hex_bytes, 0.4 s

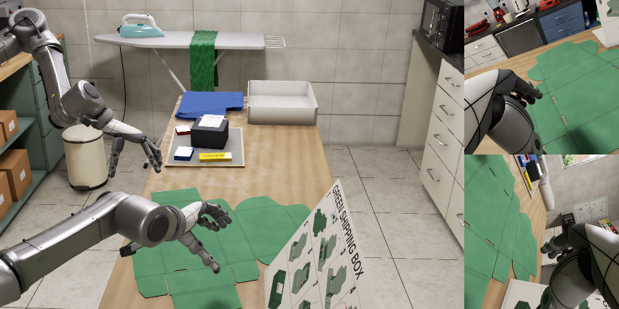R -31 645 876, 61 79 11, 8 -20 98, 104, tips 9 -10 133, 25 112 135, 6 113 135, -11 113 131. L -258 642 1206, 8 98 -19, -97 3 -25, 104, tips 9 10 133, 25 -112 135, 6 -113 135, -11 -113 131. Base. Camera 792, 0 44 90, 100 -1 0

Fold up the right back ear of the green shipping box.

8768078138078C9835000800800800800800800800800800800800800800800800800800800000800800800800800800800800800800800800800800800
